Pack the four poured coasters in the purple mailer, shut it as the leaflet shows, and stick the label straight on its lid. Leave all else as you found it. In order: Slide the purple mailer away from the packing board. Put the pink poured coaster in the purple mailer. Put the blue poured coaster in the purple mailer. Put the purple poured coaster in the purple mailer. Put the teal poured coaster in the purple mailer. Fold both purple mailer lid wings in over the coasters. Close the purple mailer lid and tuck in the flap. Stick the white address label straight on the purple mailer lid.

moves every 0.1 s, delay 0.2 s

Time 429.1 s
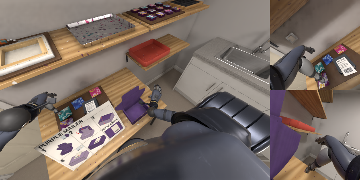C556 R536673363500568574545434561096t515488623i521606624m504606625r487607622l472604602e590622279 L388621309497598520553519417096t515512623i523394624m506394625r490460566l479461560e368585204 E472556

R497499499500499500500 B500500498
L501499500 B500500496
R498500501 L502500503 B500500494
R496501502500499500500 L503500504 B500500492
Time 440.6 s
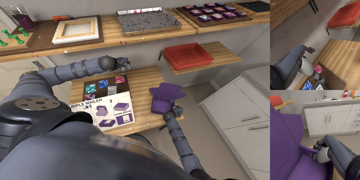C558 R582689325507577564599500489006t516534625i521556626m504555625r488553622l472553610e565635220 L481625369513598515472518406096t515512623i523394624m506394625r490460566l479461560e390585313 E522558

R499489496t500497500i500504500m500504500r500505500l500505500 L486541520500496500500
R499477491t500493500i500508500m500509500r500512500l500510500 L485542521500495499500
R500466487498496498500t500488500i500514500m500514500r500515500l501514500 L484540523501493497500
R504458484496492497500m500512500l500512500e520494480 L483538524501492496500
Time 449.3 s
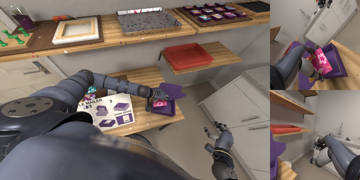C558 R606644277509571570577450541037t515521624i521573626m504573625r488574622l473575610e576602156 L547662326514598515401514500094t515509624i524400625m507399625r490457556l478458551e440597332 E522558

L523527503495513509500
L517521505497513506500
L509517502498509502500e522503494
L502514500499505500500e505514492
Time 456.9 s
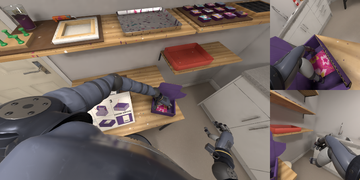C558 R606643277509571570577450541037t515521624i521573626m504573625r488574622l473575610e576601156 L558688328502600506402501521096t514513622i524393624m507397626r490458558l478459552e468598328 E522558

L487475495502491496500t501499501l500501504
L485477495503490495500i500501500m500499500r500500502l500500503e459515498
L477472496505489493500r500500502l500500502e446524490
L468465498508488490500r500500502e436523485
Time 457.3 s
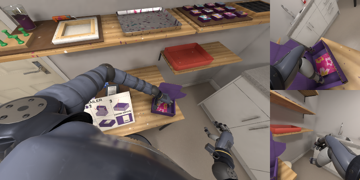C558 R606644277509571570577450541037t515521624i521573626m504573625r488574622l473575610e576602156 L552676326507599511400506507096t515513623i524394624m507394625r490459563l478460557e455595333 E522558

L463462500509489488500r500500502l500500501
L460462502510490487500r500500502l500500501
L459463506510490487500
L460466511509489487500
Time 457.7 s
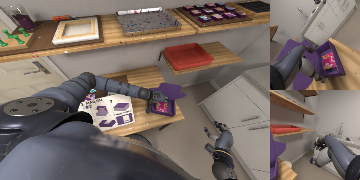C558 R606644277509571570577450541037t515521624i521573626m504573625r488574622l473575610e576602156 L539661327520595524403522494096t515512623i524394624m507394625r490459565l478460558e427603325 E522558

L462470518508488488500l501501501
L463473526507486489500e459496475
L465478533506485491500e467495479
L468484538505484492500e475497482
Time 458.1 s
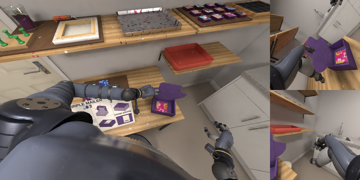C558 R606644277509571570577450541037t515521624i521573626m504573625r488574622l473575610e576602156 L522646335531586540411542480096t515512623i524394624m507394625r490460566l479461560e405603314 E522558

L468489541503483493500
L467493541501482495500
L465496539499481496500
L461499536498481496500
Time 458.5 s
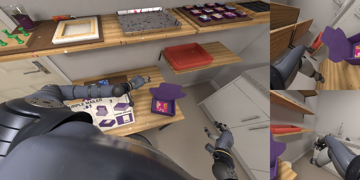C558 R606643277509571570577450541037t515521624i521573626m504573625r488574622l473575610e576601156 L508639353529581551424552461096t515512623i524394624m507394625r490460566l479461560e396601307 E522558

L458502531497482496500e486491490
L455505527495482496500e485488492
L453507524494482497500e485487492
L452510521493483497500e485486493
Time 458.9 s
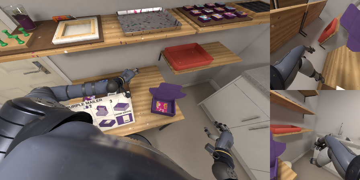C558 R606644277509571570577450541037t515521624i521573626m504573625r488574622l473575610e576601156 L486641369518583553444553436096t515512623i524394624m507394625r490460566l479461560e390597303 E522558

L451512519492484498500
L451515517491484498500
L452518516490484498500
L453520516490485498500
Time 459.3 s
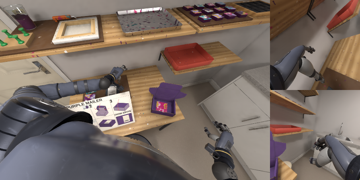C558 R606643277509571570577450541037t515521624i521573626m504573625r488574622l473575610e576601156 L467646376510588547461546420096t515512623i524394624m507394625r490460566l479461560e383591300 E522558

L454523516489487499500
L455526515489487499500
L457528515488487499500
L458530515488487499500e503498507
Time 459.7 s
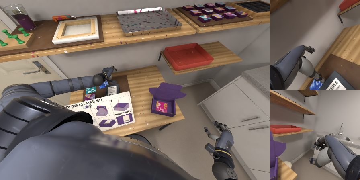C558 R606643277509571570577450541037t515521624i521573626m504573625r488574622l473575610e576601156 L446656383504594533481533408096t515512623i524394624m507394625r490460566l479461560e381587299 E522558

L460531516488487500500
L461533516488486500500
L465534515488485500500
L468534513489485500500
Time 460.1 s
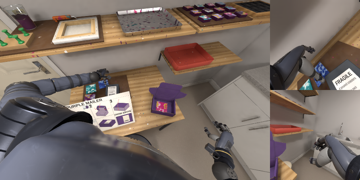C558 R606643277509571570577450541037t515521624i521573626m504573625r488574622l473575610e576601156 L428671389500599515501515401096t515512623i524394624m507394625r490460566l479461560e383588302 E522558

L475531510492484500500
L483526507494484501500
L491521504497488501500
L497517502499493501500
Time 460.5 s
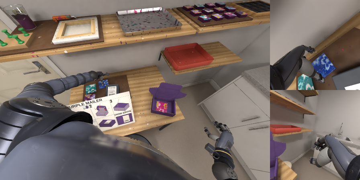C558 R606643277509571570577450541037t515521624i521573626m504573625r488574622l473575610e576601156 L417684393499600501524501403096t515512623i524394624m507394625r490460566l479461560e392596306 E522558

L500511500
hold
L499500500
hold
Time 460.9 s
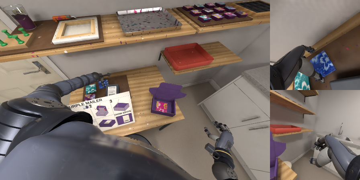C558 R606643277509571570577450541037t515521624i521573626m504573625r488574622l473575610e576601156 L416689393498600499530500405096t515512623i524394624m507394625r490460566l479461560e395600307 E522558

hold
L500504500
L501509499
L502513499
L501516500
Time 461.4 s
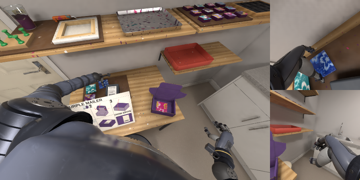C558 R606643277509571570577450541037t515521624i521573626m504573625r488574622l473575610e576601156 L416691393498600500530500405096t515512623i524394624m507394625r490460566l479461560e396601307 E522558

L500515500
L501513500
L500509500
L500506500
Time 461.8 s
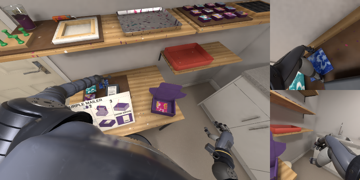C558 R606643277509571570577450541037t515521624i521573626m504573625r488574622l473575610e576601156 L416698393498600499530500405096t515512623i524394624m507394625r490460566l479461560e400604308 E522558

hold
hold
hold
L500504499t500495502i500510502m500506501
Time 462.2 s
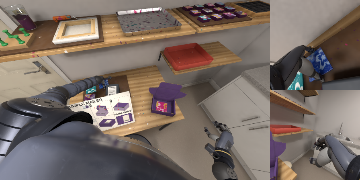C558 R606644277509571570577450541037t515521624i521573626m504573625r488574622l473575610e576602157 L416698394497600501530502405096t515512623i524394624m506394625r490460566l479461560e401605308 E522558

L500503499m500506501
Lt500496501i500508501
Li500500501m500506501
Li500499500m500507501
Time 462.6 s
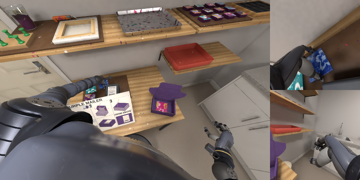C558 R606644277509571570577450541037t515521624i521573626m504573625r488574622l473575610e576602156 L416698394497600501530502405096t515512623i524401625m506396625r490460566l479461560e401605308 E522558

hold
Lt500491502i499504501m500503501l500500499
Lt500486503i499507502m500505501r500500497l500500498
Lt500482503i499510502m500508501l501500497
Li500511502m500509501r500500497
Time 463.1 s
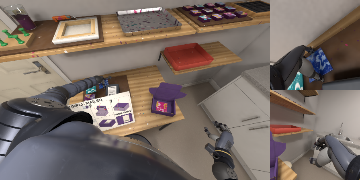C558 R606643277509571570577450541037t515521624i521573626m504573625r488574622l473575610e576602156 L416698394497600501530502405096t515509624i524398625m506397625r490460565l479461559e401605308 E522558

Li500512502r500500497l501499497
Lr500500497
Lr500500497l500500498
L500503498r500500497l500500498
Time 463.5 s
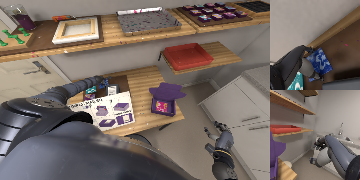C558 R606644277509571570577450541037t515521624i521573626m504573625r488574622l473575610e576601156 L416698394497600501530501405094t515508624i524399625m506398625r490460561l479460555e401605308 E522558

L500501498
L500500499t501485503i499512502r500499497l500499498
L500498499
L500495499
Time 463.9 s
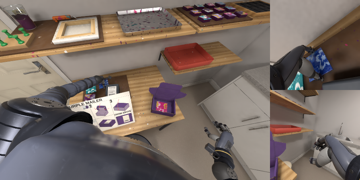C558 R606643277509571570577450541037t515521624i521573626m504573625r488574622l473575610e576601156 L416698394498600500530501405094t515508624i524399625m506399625r490460558l479460553e401605308 E522558

L500492500t502483503i499510502m500505501r499499499l500499499
L500485500500501499500e490488501
L501478499500503499500
L502466500501506500500i499511502r500498499
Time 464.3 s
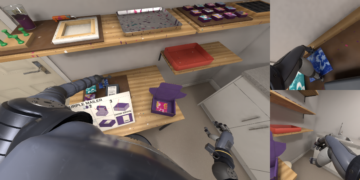C558 R606644277509571570577450541037t515521624i521573626m504573625r488574622l473575610e576601156 L417695393498600500530500404094t515508624i524399625m506399626r490458556l478459551e398602307 E522558

L506457499502509500500
L510452498504511500500
L516451496505512499500
L524452495507513499500
